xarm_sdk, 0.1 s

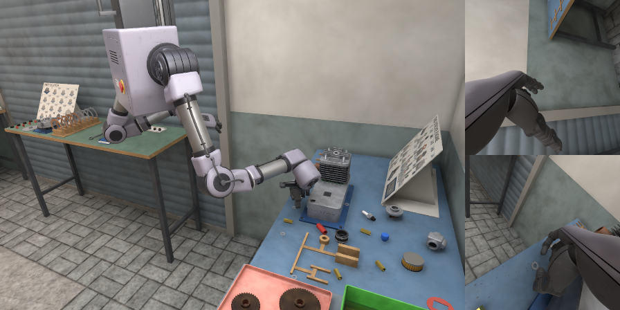R 430 -300 21, 2 5 -100, 55 84 5, 15, tips 16 26 108, 23 67 109, 5 43 74, -11 40 66, -27 37 60. L 345 282 169, 24 63 -74, -96 26 -8, 96, tips 15 12 123, 26 -105 124, 5 -106 125, -16 -106 122, -40 -102 103. Base. Camera -258 -1063 707, 44 80 -42, 86 -50 -6
right.set_servo_cartesian([430.4, -299.5, 21.4, 177.2, -0.6, 146.9])
right.set_gripper_position(129)
right.move_thumb(15.7, 25.8, 108.2)
right.move_index(22.7, 67.2, 109.4)
right.move_middle(5.0, 43.5, 74.3)
right.move_ring(-11.3, 40.2, 66.1)
right.move_little(-27.0, 37.4, 59.5)
left.set_servo_cartesian([344.6, 282.0, 169.2, -173.4, 42.2, -100.9])
left.set_gripper_position(850)
left.move_thumb(15.0, 12.0, 123.1)
left.move_index(25.9, -105.4, 124.4)
left.move_middle(5.0, -106.2, 125.3)
left.move_ring(-16.1, -106.3, 121.7)
left.move_little(-39.7, -102.0, 103.2)
base.move(0.0, 0.0, 0.0)

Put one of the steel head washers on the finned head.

right.set_servo_cartesian([430.2, -300.0, 18.5, 177.4, -0.4, 147.1])
right.set_gripper_position(130)
right.move_thumb(14.9, 25.9, 107.9)
right.move_index(22.2, 67.4, 109.4)
right.move_middle(5.0, 42.7, 74.3)
right.move_ring(-11.3, 40.9, 66.2)
right.move_little(-27.1, 37.7, 60.0)
left.set_servo_cartesian([344.5, 281.4, 168.9, -173.5, 42.1, -100.9])
